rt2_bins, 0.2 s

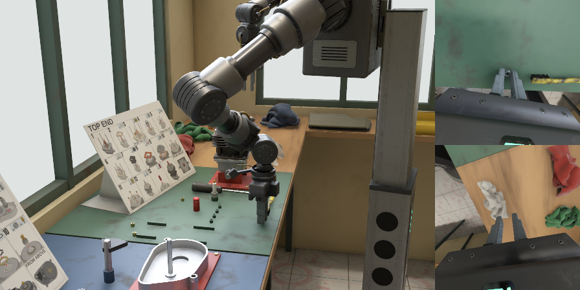R 489 -310 1088, 0 0 -100, 98 18 0, 20. L 206 278 822, 1 0 -100, 4 -100 0, 14. Base. Camera -261 1545 1435, 41 -87 -28, -90 -43 -1

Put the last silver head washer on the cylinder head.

0 128 128 128 128 128 128 208 138 118 142 128 128 123 228 128 128 128
